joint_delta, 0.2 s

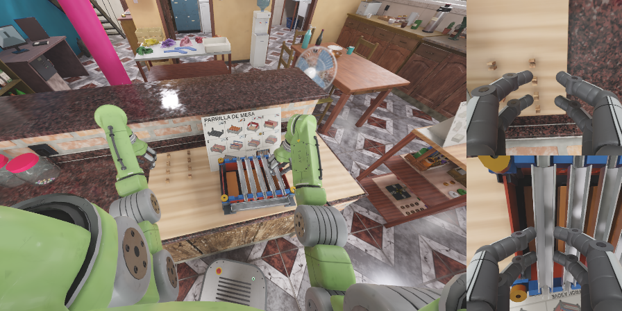R joints -6 0 81 29 128 147 22, 533 -116 1079, -7 12 -99, -30 95 13, 17, tips 19 -16 146, 18 18 146, -18 17 146, -18 -16 146. L joints 37 -5 85 38 71 -160 -39, 440 464 1114, 0 0 -100, -29 96 0, 29, tips 19 22 147, 18 -22 147, -18 -22 147, -18 23 146. Torso joints 836. Base. Camera 109 15 1677, 62 11 -78, 17 -99 0

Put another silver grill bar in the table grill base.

R503481498527515488508486t500526486i500463478m500464479r500537478 L500500500500500500500499t500500500i500500500m500500500r500499500 B500500500
